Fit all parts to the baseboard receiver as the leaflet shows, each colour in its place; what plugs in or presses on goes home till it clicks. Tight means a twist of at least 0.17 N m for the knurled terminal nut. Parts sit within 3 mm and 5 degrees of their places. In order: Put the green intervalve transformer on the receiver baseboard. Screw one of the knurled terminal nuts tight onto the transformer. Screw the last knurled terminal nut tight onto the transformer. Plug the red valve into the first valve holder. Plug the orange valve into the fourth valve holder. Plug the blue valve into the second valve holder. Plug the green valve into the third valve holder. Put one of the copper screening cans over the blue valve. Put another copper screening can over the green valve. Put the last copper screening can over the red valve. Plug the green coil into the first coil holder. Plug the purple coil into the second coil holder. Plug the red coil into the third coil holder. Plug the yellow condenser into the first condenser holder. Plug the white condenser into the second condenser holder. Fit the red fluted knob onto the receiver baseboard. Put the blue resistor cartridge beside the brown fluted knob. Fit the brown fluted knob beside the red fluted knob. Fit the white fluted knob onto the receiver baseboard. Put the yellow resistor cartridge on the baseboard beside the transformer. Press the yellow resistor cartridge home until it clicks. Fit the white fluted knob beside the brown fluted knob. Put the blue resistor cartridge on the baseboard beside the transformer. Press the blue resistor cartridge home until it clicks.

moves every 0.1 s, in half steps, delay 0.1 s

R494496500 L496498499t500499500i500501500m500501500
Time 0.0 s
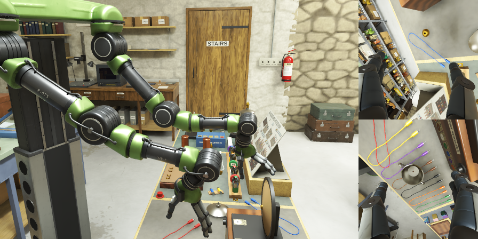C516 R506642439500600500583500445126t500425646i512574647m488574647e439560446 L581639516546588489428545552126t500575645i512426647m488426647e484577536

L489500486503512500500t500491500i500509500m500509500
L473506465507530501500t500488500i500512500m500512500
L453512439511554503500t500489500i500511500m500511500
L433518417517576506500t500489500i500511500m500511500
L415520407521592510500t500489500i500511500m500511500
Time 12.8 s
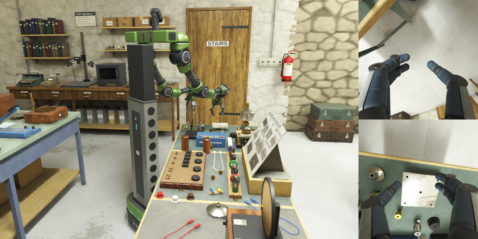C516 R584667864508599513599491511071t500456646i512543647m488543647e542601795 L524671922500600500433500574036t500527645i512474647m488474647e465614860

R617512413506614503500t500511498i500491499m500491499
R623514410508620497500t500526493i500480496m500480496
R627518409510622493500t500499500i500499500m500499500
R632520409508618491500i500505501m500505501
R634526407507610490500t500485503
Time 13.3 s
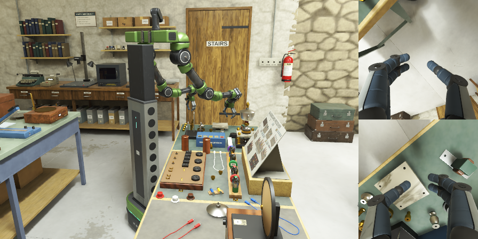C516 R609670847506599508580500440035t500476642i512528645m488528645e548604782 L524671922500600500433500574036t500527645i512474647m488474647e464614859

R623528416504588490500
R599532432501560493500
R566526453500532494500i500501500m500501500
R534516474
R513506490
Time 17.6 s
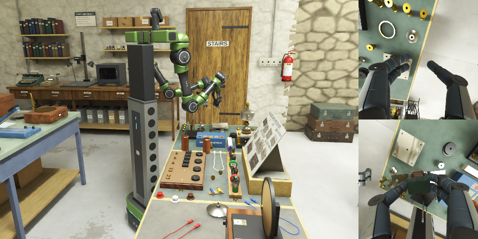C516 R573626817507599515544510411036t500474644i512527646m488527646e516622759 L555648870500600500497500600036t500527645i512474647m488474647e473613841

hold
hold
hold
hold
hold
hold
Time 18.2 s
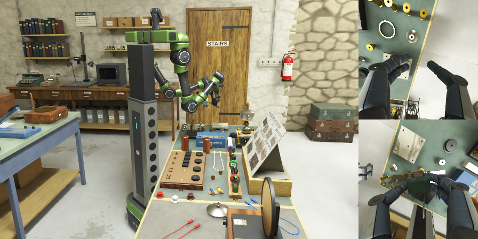C516 R571625817506599515544510411036t500474644i512527646m488527646e515623758 L555648870500600500497500600036t500527645i512474647m488474647e473613841

L496498501
L494498503
hold
hold
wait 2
B499497495
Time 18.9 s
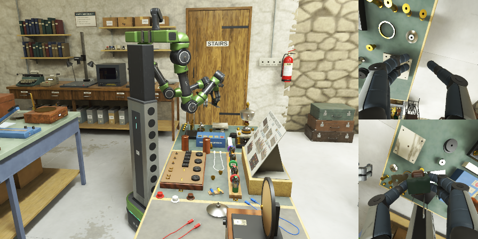C516 R571625817506599515544510411036t500474644i512527646m488527646e515623758 L555648871500600500497500600036t500527645i512474647m488474647e473613841

B496491487
B493484477
L500498492 B490477468
B488471459
B485466450
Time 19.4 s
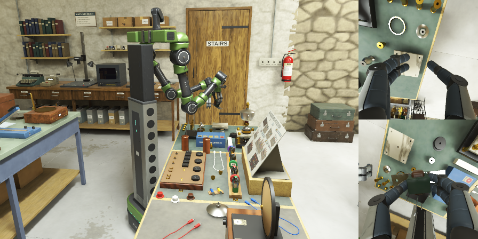C516 R575624800507599514537510408036t500474644i512527646m488527646e515623748 L563648855500600499504501600036t500527645i512474647m488474647e478613833

B483461443
Rt500528489i500474491m500474491 B480456436
B478452430
B476450425
B475447421
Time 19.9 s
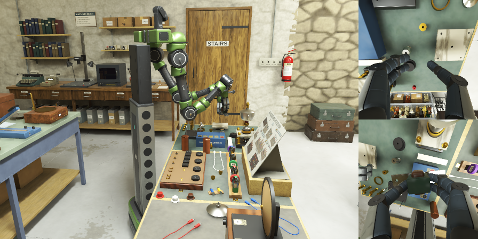C516 R582625753510599512518510402036t500474644i512527646m488527646e512623712 L582648809499600500524500597036t500527645i512474647m488474647e494613802

B473445419
B473444417
B473444416
B473444417
B474445419
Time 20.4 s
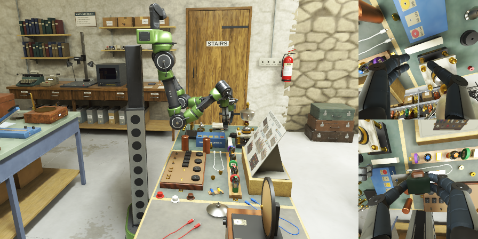C516 R572625675513599509485511402036t500474644i512527646m488527646e495623664 L589648728499600500555500584036t500527645i512474647m488474647e504613756

B475448422
B476450425
B478453431
B480457437
B483462444
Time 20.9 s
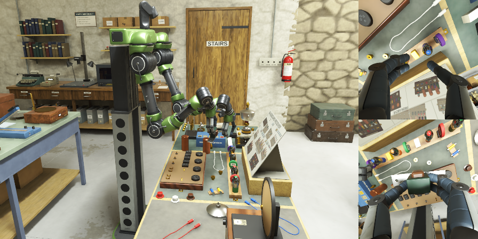C516 R544625616515599505459511409036t500474644i512527646m488527646e466623626 L575648663500600501575500566036t500527645i512474647m488474647e501613712

B485467451
B488473460
B491479469
B494485478
B497492488
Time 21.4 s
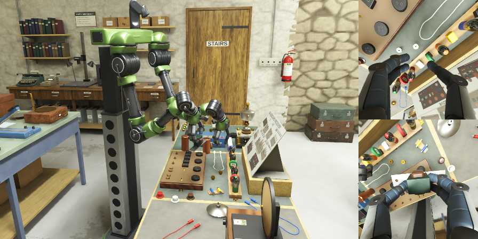C516 R523625589516599502446511416036t500474644i512527646m488527646e444623608 L561648631500600501584500554036t500527645i512474647m488474647e493613687

hold
hold
hold
hold
hold
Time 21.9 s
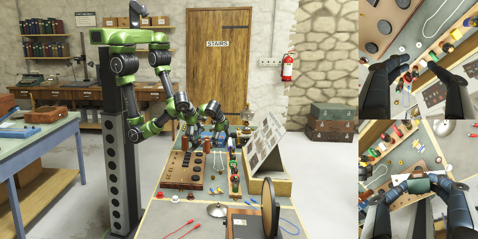C516 R520625586516599502445510417036t500474644i512527646m488527646e442623606 L559648627500600500585500552036t500527645i512474647m488474647e492613684

R482520513497494500500 L496528501
R469548531496486501500 L499564504
R456586550492474500500 L501604507500498500500
R447610560489462500500 L501626510
R440626564486454500500 L500638508499496499500
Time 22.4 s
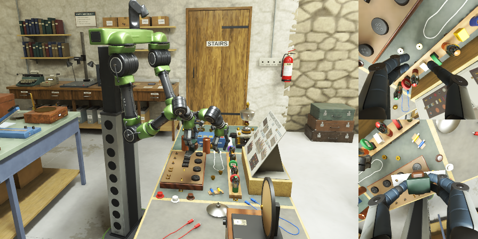C516 R516634591515599500452508413036t500474644i512527646m488527646e435624610 L559659627500600501585500553036t500527645i512474647m488474647e491614685

R438632563483450500500 L499636507
R441634560484454499500 L499614504
R447630554487460499500 L500588503
R458612543493472499500 L499552501
R472586528496484499500
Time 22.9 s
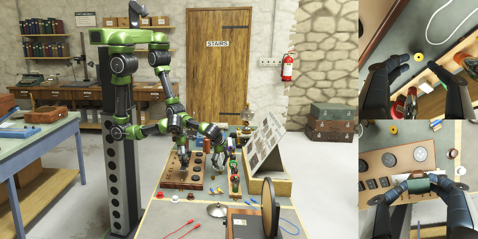C516 R504662602516599495482498402036t500474644i512527646m488527646e415624620 L559684628500600500584500554036t500527645i512474647m488474647e491614685

R486550514
R493522507
R497504503500498500500
hold
hold
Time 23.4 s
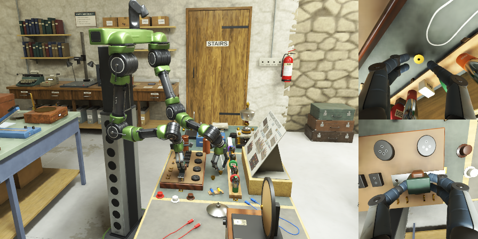C516 R502671605517598495487497401036t500474644i512527646m488527646e409623621 L559686628500600500584500554036t500527645i512474647m488474647e491614685

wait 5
L500500503
L501500501
hold
hold
hold
R500510506
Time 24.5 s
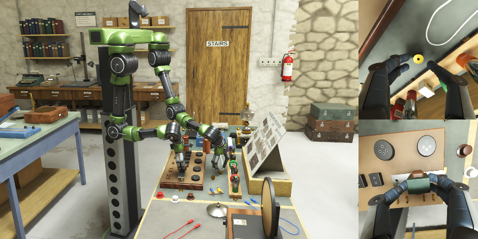C516 R502671605517598495487497401036t500474644i512527646m488527646e410623621 L560686628500600500584500554036t500527645i512474647m488474647e491614685

R501522507501502499500
R501532507
R500534506
R499524504
hold
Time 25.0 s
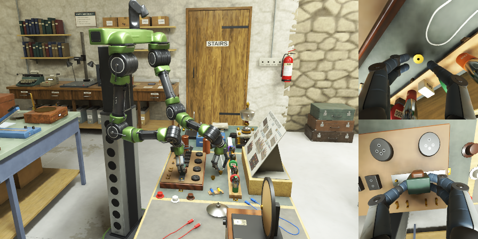C516 R502676606517598495486498401036t500474644i512527646m488527646e409623621 L560686628500600500584500554036t500527645i512474647m488474647e491614685

R499500501
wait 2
R499502501t500514496i500487496m500486496 L500514503
Rt500500501i500499500m500499500 L501528501t500496500i500504500m500504500
Rt500499500i500501500m500501500 L501538501t500496499i500504499m500504499
R499496501t500498500i500503500m500503500 L501536501t500497500i500503500m500503500
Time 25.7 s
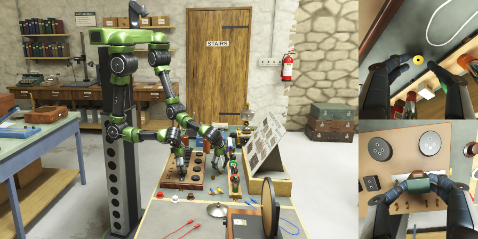C516 R502677606518598495486498401037t500473644i512527646m488527646e409623621 L560688628500600500584500554035t500527645i512475647m488475647e492614684

R499472501t500497499i500504500m500504500 L501526501t500491500i500510500m500510500
R499448499t500495500i500505500m500505500 L499514501t500498500i500502500m500502500
R499440490500502500500t500494500 L499506501t500491497i500507498m500507498
R497448475500506500500t500496501 Lt500495500i500505500m500505500
R495458445500518500500 Lt500497500i500504500m500504500
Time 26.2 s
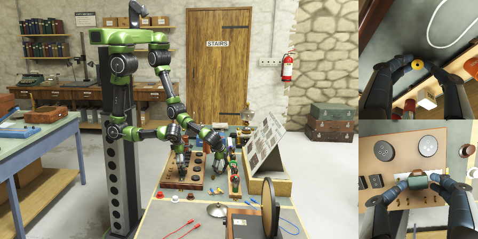C516 R502671605518598495486498401048t500468645i512532647m488532647e410623621 L560693628500600500584500554020t500519645i512482646m488482646e493613683

R494462412500532500500t500499501 L499494501t500499500i500502500m500502500
R494462381500546500500 L496476501t500492496i500506497m500506497
R492462363499556501500 L489454500500504500500t500485493i500510495m500511495
R491468356499558501500 L460428495500518500500i500511495
R491476361497554500500 L426412489500532500500t500486495i500512496m500512496
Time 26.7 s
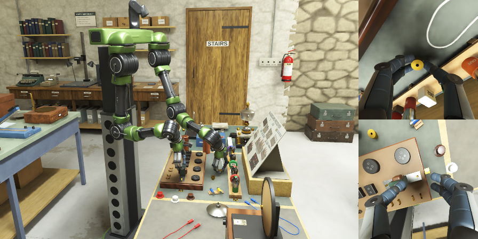C516 R502663587516598492464498407051t500465646i512533646m488533646e415624622 L560690628500600500584500554016t500517644i512484646m488484646e492613684

R491492387497538500500 L385416485499548501500
R493504417497522500500 L358430481500558503500
R496506451 L341452478500566503500m500513495
L334468477500568503500
L334486477500564503500
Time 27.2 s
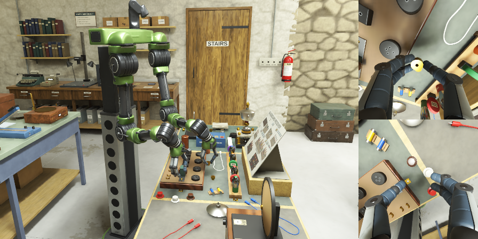C516 R500661565513598488442498419051t500465646i512533646m488533646e423625618 L538675624500600500597500525015t500516644i512484646m488484646e478621695

R500500500 L341498478499556504500
R499500501500500500500 L368512482500540503500
L401522486500524503500
L441520492
hold
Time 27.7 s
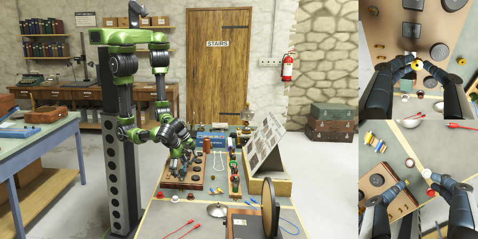C516 R500662563513598487442497419051t500465646i512533646m488533646e424625617 L510674620499600500599501490015t500516644i512484646m488484646e468623705

hold
R500498503 L496500501
hold
hold
hold
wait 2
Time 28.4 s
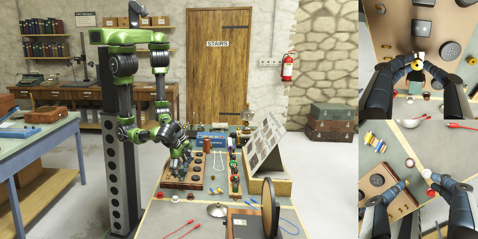C516 R500662563513598488442498419051t500465646i512533646m488533646e424625617 L505677619498600501599502487015t500516644i512484646m488484646e468624705

L500508506499500501500
L501516507
L500524508
L499524504499500501500
L499518504
L499510501
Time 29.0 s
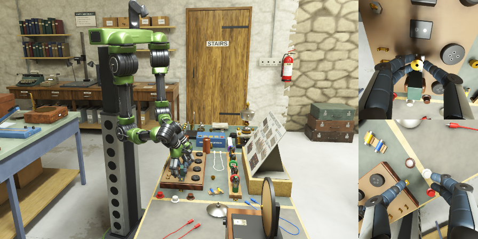C516 R500662563513598488442498419051t500465646i512533646m488533646e424625617 L505680620497600500599503487015t500516644i512484646m488484646e468624706

hold
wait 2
L497496503t500493498i500506498m500506498
L494494503t500499500i500500501m500501500
L492492503503500503500t500501500i500498500m500498500
L490494504501500507500t500502500i500497500m500497500
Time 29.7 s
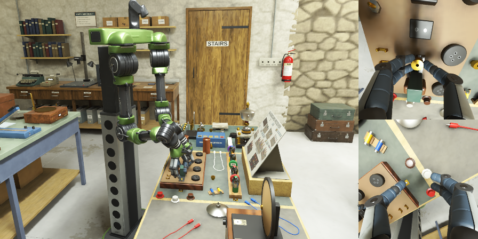C516 R500662563513598488442498419051t500465646i512533646m488533646e424625617 L505681620497600500599503487017t500518645i512485646m488484646e468624706

L490494504503500511500t500503499i500496499m500496499
L487494501501500513500t500506499i500490500m500491500
L475494492t500514499i500485500m500486500
L462496482t500514500
L452496478t500512500
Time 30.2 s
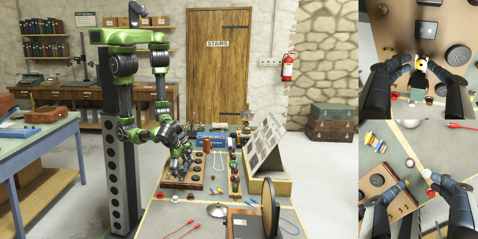C516 R500662563513598488442498419051t500465646i512533646m488533646e424625617 L503680620490600501599510488036t500529645i512476646m488476646e468624705

L449498483t500507500m500496500
L449500500
L453500521t500498500
L468500544t500495500
L486500559t500492500
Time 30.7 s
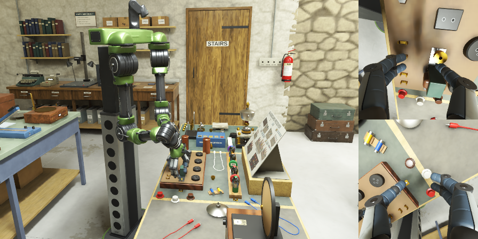C516 R500662563513598488442498419051t500465646i512533646m488533646e424625617 L494680617490599501599510487060t500544645i512468646m488468646e467623704

L514502565t500493500
L537502551t500499501
L550502521
L549502493
L535500473t500502501
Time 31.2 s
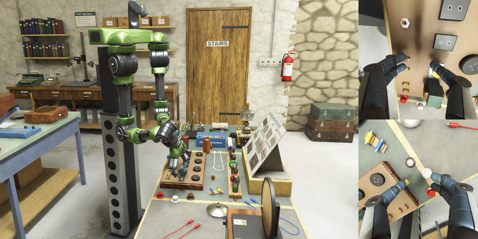C516 R500661564513598487442498419051t500465646i512533646m488533646e424625617 L494680626490599501599510487048t500533645i512467646m488467646e466624712

L521500465
L503496458
L487498459
L472498466
L459498479t500495499
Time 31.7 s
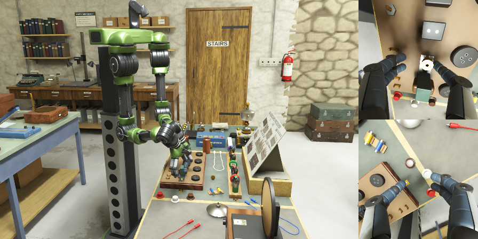C516 R500662563513598488442498419051t500465646i512533646m488533646e424625617 L500680620490599501599510488054t500539646i512467646m488467646e468624705

L450500499t500494499
L451500521t500493498
L465500544t500493499
L485500558t500494499
L513500555
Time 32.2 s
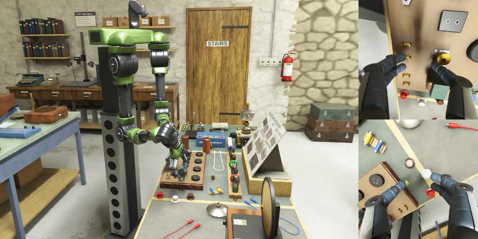C516 R500662563513598488441498419051t500465646i512533646m488533646e424625617 L492680618490599501599510487049t500534645i512467646m488467646e466624706

L534502542
L547500515t500502500
L544500493t500503501
L534500474t500505501
L520498463t500505501
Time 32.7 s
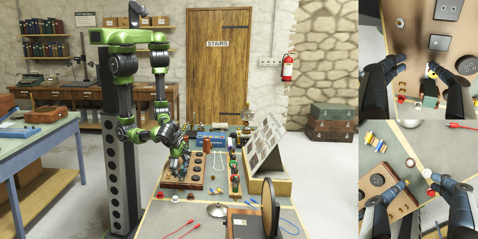C516 R500662564513598488442498419051t500465646i512533646m488533646e424625617 L497680626489599501599511488045t500530644i512467646m488467646e466624711

L504498456t500505501
L487498456
L470498465
L457498478t500497500
L449500500t500495500
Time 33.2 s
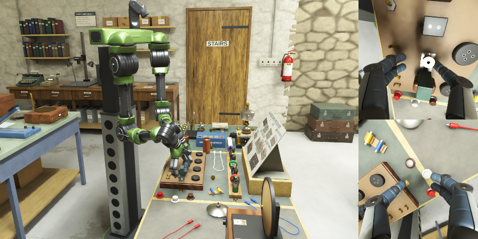C516 R500662563513598488442498419051t500465646i512533646m488533646e424625617 L499680618490599501599510488054t500539646i512467646m488467646e468623704

L449500523t500494499
L465500544t500493499
L486502559t500493499
L513502558
L534502542
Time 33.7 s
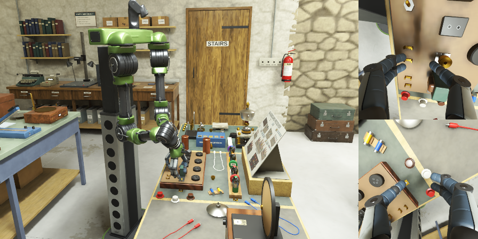C516 R500662563513598488441498419051t500465646i512533646m488533646e424625617 L491680621490599501599510487046t500531645i512467646m488467646e466624708

L544500515t500502500
L544500493t500503500
L532500476t500504501
L521500465t500505501
L510498467t500505501
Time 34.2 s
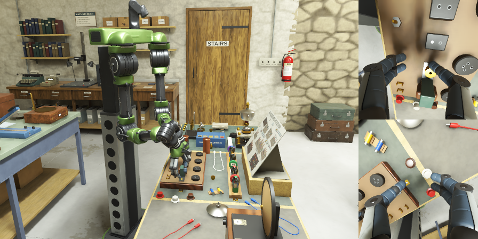C516 R500662564513598488442498419051t500465646i512533646m488533646e424625617 L498680625489599501599511488046t500530645i512467646m488467646e467624710

hold
hold
Lt500498500
hold
L497498503t500497500
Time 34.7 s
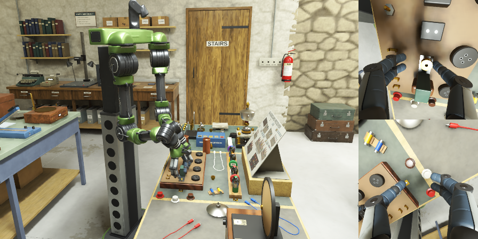C516 R500662563513598488441498419051t500465646i512533646m488533646e424625617 L500680621490599501599510488053t500537646i512467646m488467646e468624706

L494498494t500496499
L489498483t500495499
L477498475t500494499
L465498476
L453498490t500492499
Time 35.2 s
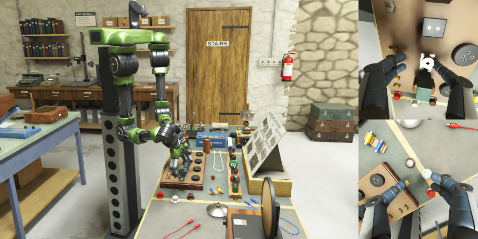C516 R500662564513598488442498419051t500465646i512533646m488533646e424625617 L500680619490599501599510488054t500538646i512467646m488467646e468623704

L448500510
L456500536t500491499
L475500554
L502500555t500498500
L526500545t500503500
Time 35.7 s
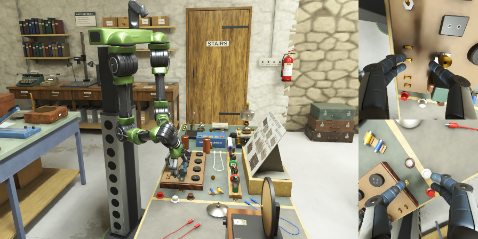C516 R500662563513598488441498419051t500465646i512533646m488533646e424625617 L491680620490599501599510487045t500530645i512467646m488467646e466624707

L541500524t500504501
L545500503t500504501
L540500483t500504501
L528500469t500506501
L514498458
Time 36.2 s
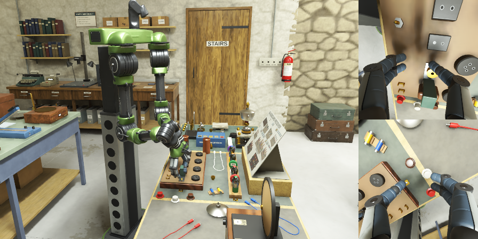C516 R500662564513598488442498419051t500465646i512533646m488533646e424625617 L498681625489599502599511488046t500530645i512467646m488467646e466624711

L497498452t500505500
L479498456
L463498469t500498500
L453498488t500496500
L449500512t500494500
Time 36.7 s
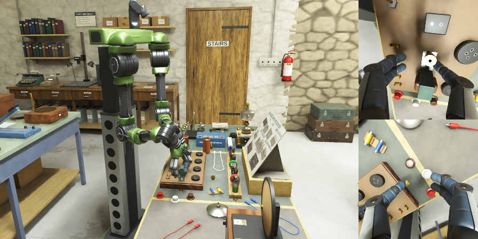C516 R500662563513598488441498419051t500465646i512533646m488533646e424625617 L498680617490599501599510488055t500540646i512467646m488467646e468623703

L458500534t500493499
L476500552t500493499
L502502558t500495499
L526502551t500499500
L541502529t500501500
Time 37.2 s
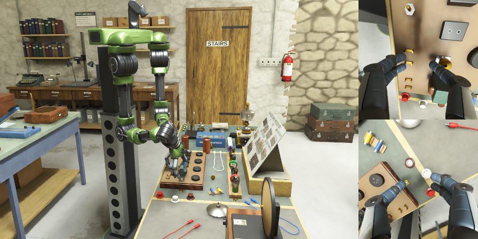C516 R500662563513598488441498419051t500465646i512533646m488533646e424625617 L491680622490599501599510487046t500531645i512467646m488467646e466624709

L547500504t500502501
L540500483t500503501
L527498467t500504501
L513496459t500505501
L496498453
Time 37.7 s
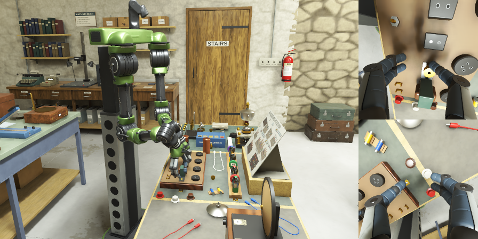C516 R500662564513598488442498419051t500465646i512533646m488533646e424625617 L499681625489599502599511488047t500532645i512467646m488467646e467624709

L477500458
L462500470
L453498488t500496499
L448498510t500494499
L456500533t500493499
